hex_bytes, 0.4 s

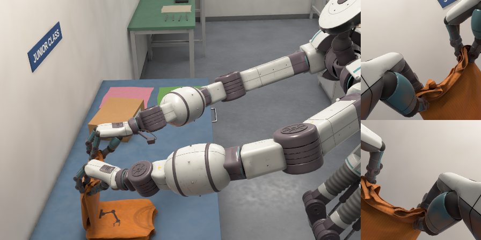R -345 827 1171, -60 79 -14, -77 -62 -17, 1, tips 22 41 155, 30 63 155, 6 61 155. L -341 842 1012, -58 79 20, 75 61 -26, 3, tips 22 -40 154, 28 -64 155, 6 -63 154. Base. Camera 1892, -2 51 86, 100 4 0

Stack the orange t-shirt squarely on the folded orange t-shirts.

7DC7E78BC7FE7DE829FFF8008008008008008008008008007C77A68DF80A82F82EFFF800800800800800800800800800800800800
